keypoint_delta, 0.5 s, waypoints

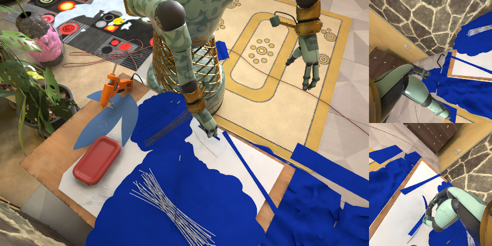R 82 738 433, 0 100 0, 61 0 -79, 0, tips 15 32 91, 17 43 91, 5 38 55. L 328 518 502, 0 100 0, -31 0 95, 81, tips 13 10 103, 18 -89 104, 3 -89 105. Camera 785, 0 84 54, 100 0 0

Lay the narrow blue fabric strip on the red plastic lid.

R323468466510501503491501495t501505498i500497498m500500500 L500500500
